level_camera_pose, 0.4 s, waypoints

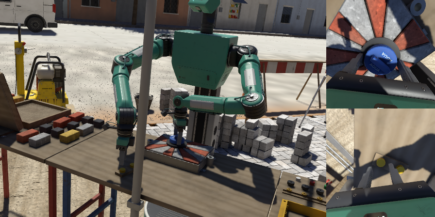R -117 675 1343, -1 100 0, 9 0 100, 42. L 138 664 1620, 0 100 0, -15 0 99, 91. Base. Camera 748, 3 30 95, 100 -9 0
R471669586499600500509500600042 L534666655500600500485500599091 B500500500

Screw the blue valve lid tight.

L535666655500600499410500544091
